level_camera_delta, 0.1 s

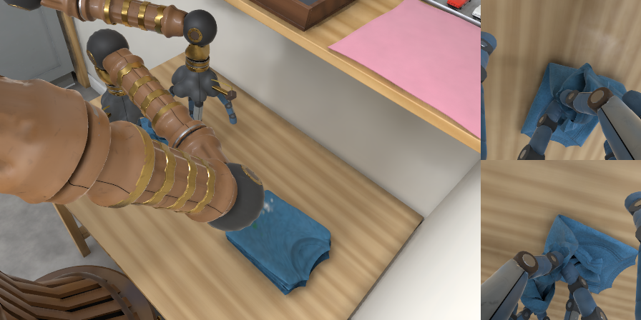R -198 785 674, 10 99 2, -22 0 98, 1, tips 0 -9 179, 115 0 177, 0 12 178, -116 0 177. L -66 812 775, -5 99 -12, 21 -10 -97, 1, tips 0 12 179, 116 0 177, -1 -8 180, -116 0 177. Base. Camera 1756, 7 78 62, 100 -8 0

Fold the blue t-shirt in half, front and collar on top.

R497500503500501500499t500510494i500500500m500487493r500500500 L499500502499500499499t500490495i500500499m501516490r500500500 B500500500
